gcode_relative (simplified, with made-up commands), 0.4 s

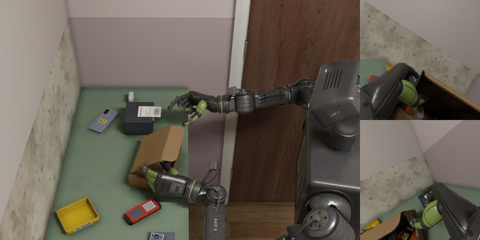R 492 -239 903, 67 65 -35, 74 -62 25, 42, tips 15 7 124, 15 86 125, 6 43 74, -10 40 67, -21 39 60. L 538 -42 860, 74 -66 -13, -65 -65 -39, 25, tips 15 -19 125, 15 -74 126, 6 -44 75, -10 -40 66, -21 -39 59. Base. Camera 262 917 2001, 14 -71 -69, -98 -19 0

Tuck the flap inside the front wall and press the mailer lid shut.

T1 G91 G1 X4.0 Y13.1 Z36.8 A-12.1 B6.5 C6.6 S42.6
T2 G91 G1 X-0.1 Y-0.3 Z0.1 A0.0 B0.0 C0.0 S22.4
T2 M100 (middle) 1.6 0.2 -0.6
